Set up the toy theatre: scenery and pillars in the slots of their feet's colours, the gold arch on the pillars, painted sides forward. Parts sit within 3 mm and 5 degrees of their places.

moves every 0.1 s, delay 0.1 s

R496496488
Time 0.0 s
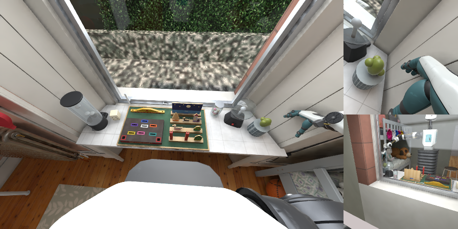C557 R663640319500600500508500600096t515488623i521606624m504606625r487607622l472605602e627558226 E503556

R497493488
R496485488e494529496
R497475487e495510498
R497469487e495503497
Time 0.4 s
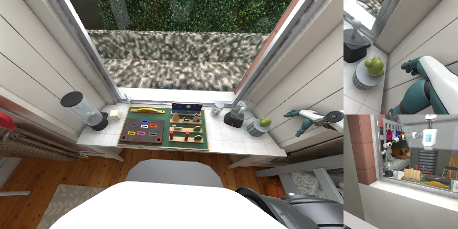C557 R663640320499600499507501600096t515488623i521606624m504606625r487607622l473605602e626562226 E503556

R496472486e496504497
R497476486e495511497
R497484486l497501499e492523497
Re492530498
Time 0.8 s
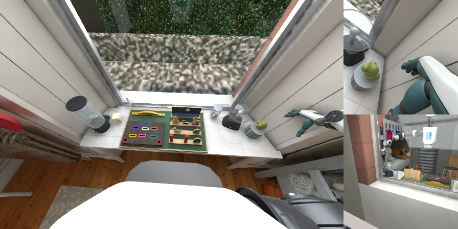C557 R663639320499600499507501600096t515488623i521606624m504606625r487607622l473604602e626562226 E503556

R496496486
Rl497503498
hold
hold
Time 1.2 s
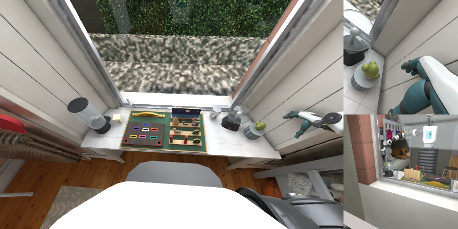C557 R663641320499600499507501600096t515488623i521606624m504606625r487607622l472602603e626564225 E503556

Rl497504497 E503500
Rl497505497 E519501
E546501
Rl498506496 E579502
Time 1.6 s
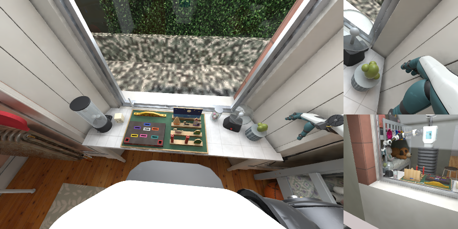C557 R666641314499600499511501599096t515488623i521606624m504606625r487607622l472603603e626564221 E506556

E610503
E635504
E651505
E657505
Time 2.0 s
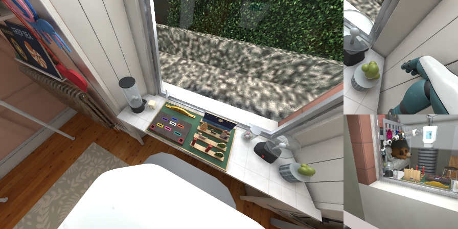C557 R686641232499600499554501584096t515488623i521606624m504606625r487607622l472604602e607564166 E532557

Rl498505497 E651505
E636504
E610503
E577502
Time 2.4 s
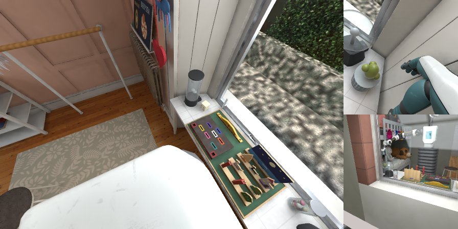C558 R644640115499600500595501531096t515488623i521606624m504606625r487607622l472606601e542563113 E571558

Rl497503498
Rl497502498
hold
Rl497502499
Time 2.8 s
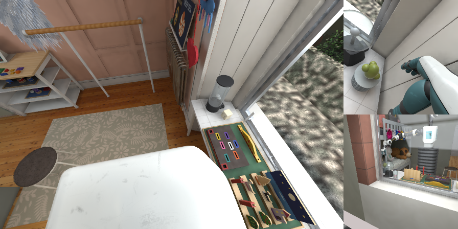C558 R625640095499600500599501517096t515488623i521606624m504606625r487607622l472606601e524564109 E580558

hold
Rl497502499
hold
Rl497501499 B500501501
B498506503
Rl497501499 B495514507
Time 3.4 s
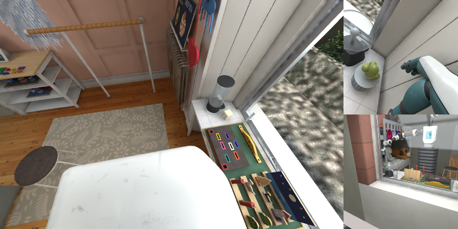C558 R625640095499600500599501516096t515488623i521606624m504606625r487607622l472605602e524563110 E580558

Rl498501499 B492523512
Rl501501499 B490531517
Rl502501499 B487538521
R484492501 B485544524
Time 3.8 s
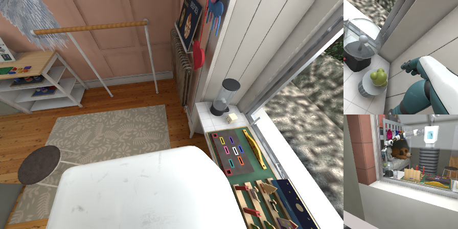C558 R625641097499600501599501516096t515488623i521606624m504606625r487607622l471602603e523562113 E580558

B483549527
B482554530
B478557534
B476559535
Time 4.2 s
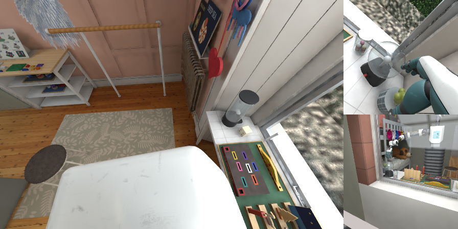C557 R625641097499600501599501516096t515488623i521606624m504606625r487607622l473601604e525563113 E580558

B478561533
R489487507 B480560532
R494493497 B479560530
R496501490 B479558529
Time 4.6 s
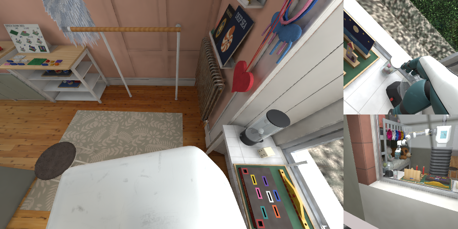C558 R627639099499600500599501517096t515488623i521606624m504606625r487607622l473601604e528566114 E580558

R497506491500501499500 B480553526
R501507494501501498500 B482547526
R505506498 B486541525
R508504501 B490535522
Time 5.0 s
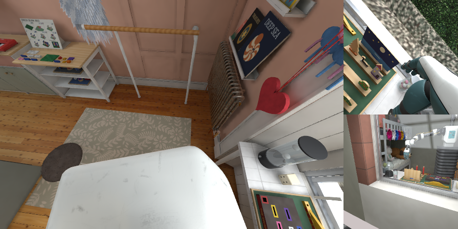C558 R629640095500600500599500516096t515488623i521606624m504606625r487607622l473601604e531574114 E580558

R508502504 B493527516
B495520512
B497512507
hold
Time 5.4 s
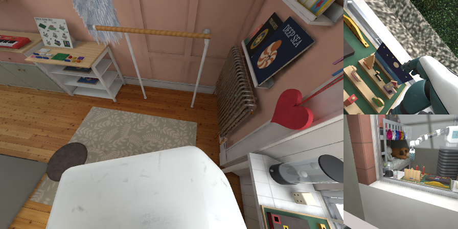C558 R630640095501600500599499516096t515488623i521606624m504606625r487607622l473601604e531578112 E580558

hold
hold
hold
hold
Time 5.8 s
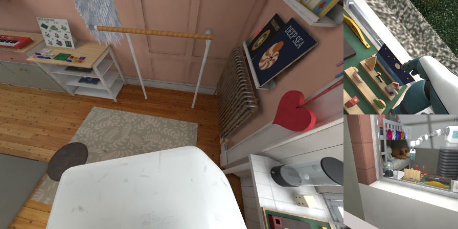C558 R630641096501600501599499516096t515488623i521606624m504606625r487607622l473601604e531577114 E580558

hold
hold
hold
hold
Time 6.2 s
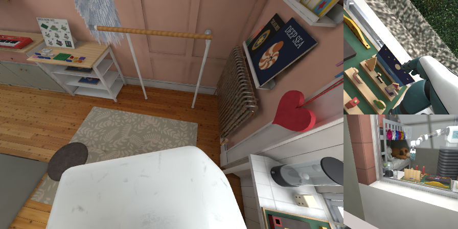C558 R630640096501600500599499516096t515488623i521606624m504606625r487607622l473601604e531577113 E580558

E498500
E487499
E466497
E439495
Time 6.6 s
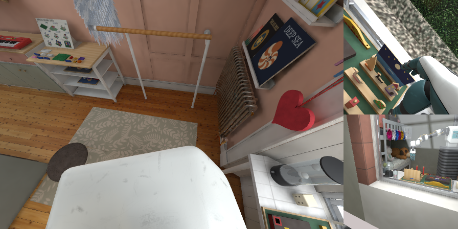C558 R634641099501600500598499518096t515488623i521606624m504606625r487607622l473601604e534577114 E578558

E411494
E385492
E363490
E346489
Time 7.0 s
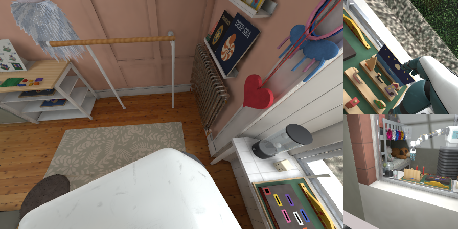C557 R668641146501600501588499547096t515488623i521606624m504606625r487607622l473601604e568577129 E561557

E332488
E323487
E321487
E324487
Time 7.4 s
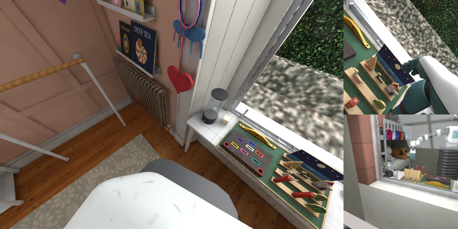C553 R680642288500600501529499596096t515488623i521606624m504606625r487607622l473601604e621578206 E516553

E333488
E348489
E365490
E388492
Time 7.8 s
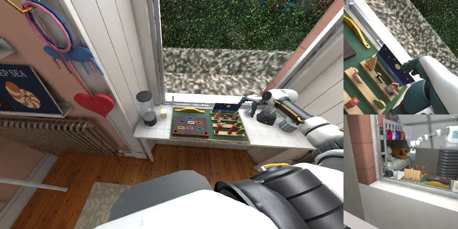C551 R611643383500600501467499594096t515488623i521606624m504606625r487607622l473601604e612579282 E480551

E413494
E442496
hold
hold
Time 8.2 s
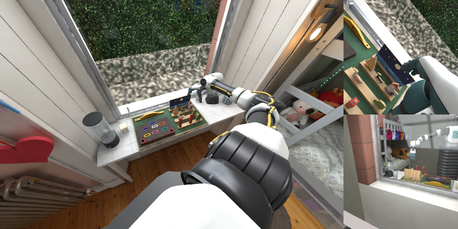C549 R539643414499600500431499573096t515488623i521606624m504606625r487607622l473601604e582580322 E456549

hold
hold
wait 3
Rm500499500
Ri498500500m500488501r500494501l499502499
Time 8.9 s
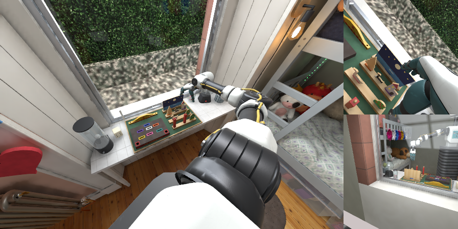C549 R531643416499600500428499569096t515488623i521606624m504606625r487607622l473601604e577580326 E453549

Ri496500500m500457488r500467498l500485505
Ri495500500m502442464r502439474l504453498
Rm502457455r502445453l507440472
Ri498500500m502481466r505470452l505458453
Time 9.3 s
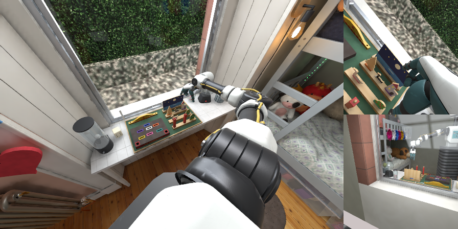C549 R531643416499600500428499569076t515488623i517605624m505553602r486555608l474565609e577580326 E453549

Rr502495472l503488461
Rm500498493r500499491l500501483
Rm500500495r500500495l501500494
R497501496500499500500t500510501i500490501l500500496
